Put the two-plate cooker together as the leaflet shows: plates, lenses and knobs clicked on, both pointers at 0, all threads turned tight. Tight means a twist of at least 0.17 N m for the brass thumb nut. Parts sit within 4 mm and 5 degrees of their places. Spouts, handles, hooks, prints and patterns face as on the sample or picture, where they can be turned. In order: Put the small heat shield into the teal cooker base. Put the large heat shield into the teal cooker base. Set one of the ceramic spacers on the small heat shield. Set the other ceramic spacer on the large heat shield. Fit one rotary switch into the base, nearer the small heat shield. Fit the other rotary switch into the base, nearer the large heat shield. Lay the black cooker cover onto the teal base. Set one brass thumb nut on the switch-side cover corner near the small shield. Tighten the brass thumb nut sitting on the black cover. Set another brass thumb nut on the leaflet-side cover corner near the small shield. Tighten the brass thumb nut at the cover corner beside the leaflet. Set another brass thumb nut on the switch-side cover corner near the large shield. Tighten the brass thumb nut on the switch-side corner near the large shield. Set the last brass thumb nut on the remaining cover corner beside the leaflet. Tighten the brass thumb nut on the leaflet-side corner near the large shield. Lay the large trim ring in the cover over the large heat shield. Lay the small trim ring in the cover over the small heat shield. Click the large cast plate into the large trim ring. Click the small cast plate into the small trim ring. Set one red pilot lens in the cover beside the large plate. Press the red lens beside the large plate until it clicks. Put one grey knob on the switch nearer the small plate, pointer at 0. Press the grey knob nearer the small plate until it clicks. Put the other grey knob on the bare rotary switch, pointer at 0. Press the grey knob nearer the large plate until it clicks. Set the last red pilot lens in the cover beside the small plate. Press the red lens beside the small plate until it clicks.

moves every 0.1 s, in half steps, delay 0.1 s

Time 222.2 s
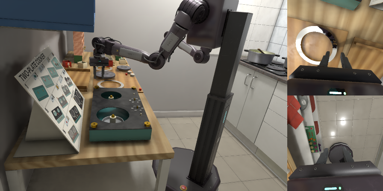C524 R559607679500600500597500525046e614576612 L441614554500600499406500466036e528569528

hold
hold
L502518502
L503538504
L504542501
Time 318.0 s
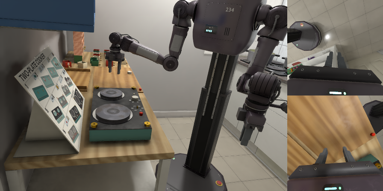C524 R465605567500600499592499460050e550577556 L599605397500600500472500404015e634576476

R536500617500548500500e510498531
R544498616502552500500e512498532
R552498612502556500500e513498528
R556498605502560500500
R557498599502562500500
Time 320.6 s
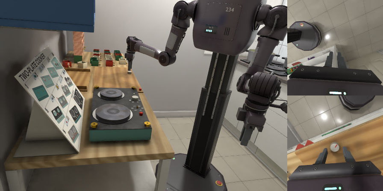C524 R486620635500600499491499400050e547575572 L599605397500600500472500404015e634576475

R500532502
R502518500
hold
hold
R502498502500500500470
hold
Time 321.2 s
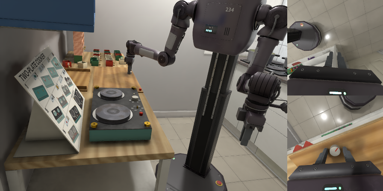C524 R486626635500600499491499400050e546575570 L599605397500600500472500404015e634576475

hold
hold
hold
hold
hold
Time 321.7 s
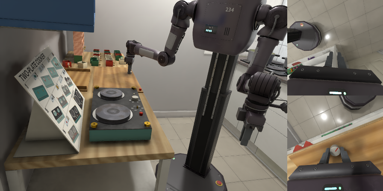C524 R486626635500600499491499400033e545575570 L599605397500600500472500404015e634576475

hold
R504474499
R504446499
R502422500
R502412491500496500500
R504428469500476500500
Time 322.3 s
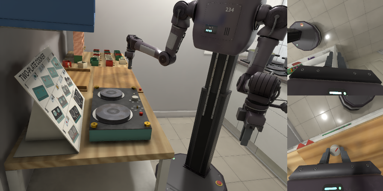C524 R486613635500600500492500400033e547574572 L599605397500600500472500404015e634576475

R505452442500456500500
R502476424500442500500e527510472
R495490418500436500500
R483496422498434500500
R470498428498434500500
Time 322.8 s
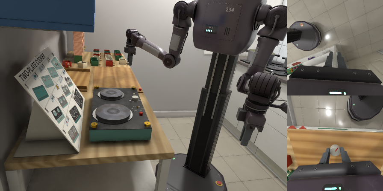C524 R485604617500600500539500408033e554576568 L599605397500600500472500404015e634576475

R462498430500434500500
R458496427500434500500
R456496419498434500500
R459496410498434502500
R463496399500434502500
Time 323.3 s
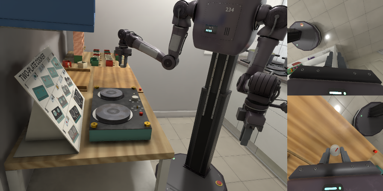C524 R473603596500600500586499450033e551577561 L599605397500600500472500404015e634576475

R467494390500434500500
R474494383500434500500
R479496378498436500500
R488496374498438500500
R498496372498440500500
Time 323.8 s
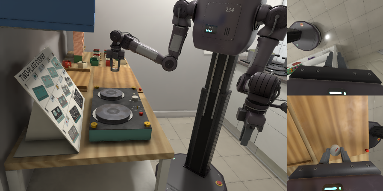C524 R465603564500600500599500510033e549577553 L599605397500600500472500404015e634576475

R509496372498440500500e506500477
R515496373498442500500
R526496377498442500500
R534496378498440500500
R543496380500438500500
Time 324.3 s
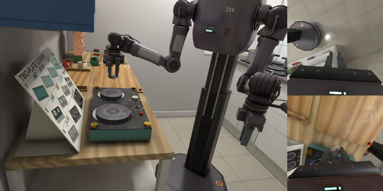C524 R468602528500600500578500563033e551577546 L599605397500600500472500404015e634576476

R551496383500436500500
R557496392498436500500
R562496399498436500500
R564496409498434500500
R566496418500434500500
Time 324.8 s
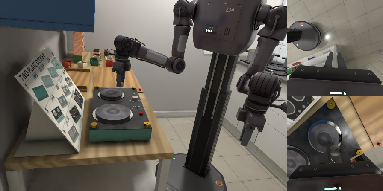C524 R484601495499600500520500598033e557576538 L599605397500600500472500404015e634576476

R566496427500434500500
R565496433500434498500e511498492
R561496434500434498500e502498491
R551498433500436500500e495498487
R541496435498438500500e489496484
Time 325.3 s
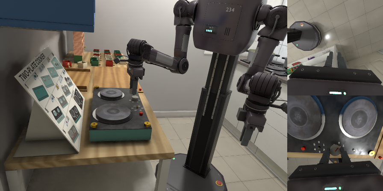C524 R499600477500600500463499593033e560576536 L599605397500600500472500404015e634576476

R532496443498440500500e486496482
R522498457500452498500e488494480
R515498471500468498500e489496484
R508498486
R504498499498496500500
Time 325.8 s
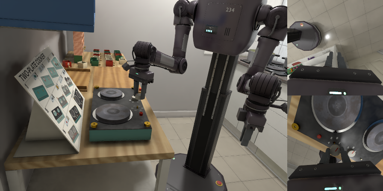C524 R506600464500600500427500568033e557575532 L599605397500600500472500404015e634576476

hold
hold
hold
hold
R498498502
hold
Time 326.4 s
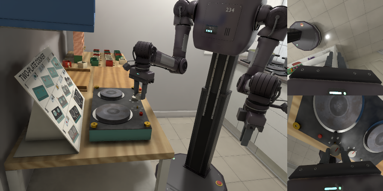C524 R506600464500600499427501568033e557575532 L599605397500600500472500404015e634576476

hold
R500500502
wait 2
R498516500
R498532498502500500500
R498536498
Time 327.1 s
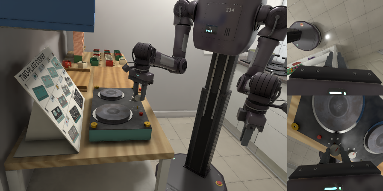C524 R506604464500600500427500568033e557575532 L599605397500600500472500404015e634576476

R498530498
R500518500
hold
hold
hold
hold
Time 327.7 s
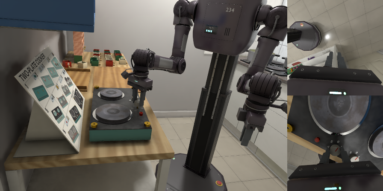C524 R505608463500600500427500568033e556575534 L599605397500600500472500404015e634576476

R500500502500502502500
R500504502
R500506502500500500500
R500508502
R500508500
R500510502
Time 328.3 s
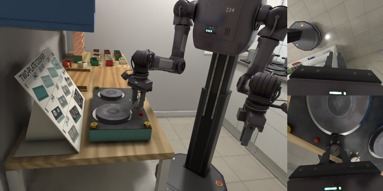C524 R505610463500600501427499568033e555576534 L599605397500600500472500404015e634576476

R500510502
R501508504
R500504502
hold
hold
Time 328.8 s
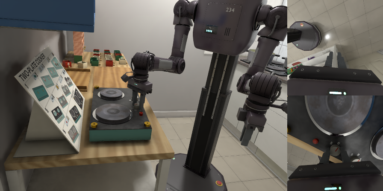C524 R505612463500600501427499568033e555576535 L599605397500600500472500404015e634576476

R500500502
hold
hold
hold
R500498502
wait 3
R500500502500500500512
hold
R500502502
hold
hold
